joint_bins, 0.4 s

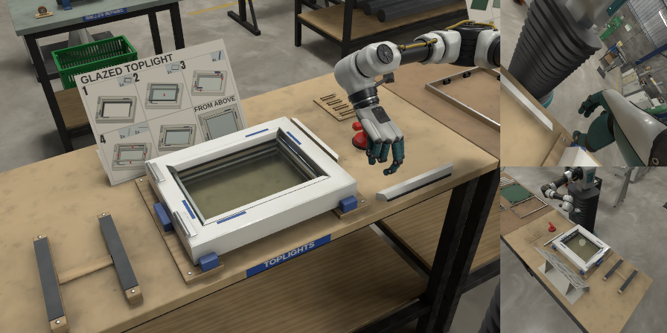R joints 7 78 110 122 -90 -89, 343 -362 1002, 12 13 -98, -34 94 8, 34, tips 15 22 124, 24 71 125, 7 72 126, -10 40 66, -21 40 59. Torso joints 361. Base. Camera 837 411 1697, -18 -77 -61, -96 27 -6

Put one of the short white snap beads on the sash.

135 118 124 121 118 132 91 128 128 128 128 128 128 128 128 128 128 128 128 128 128 128 128 73 145 97
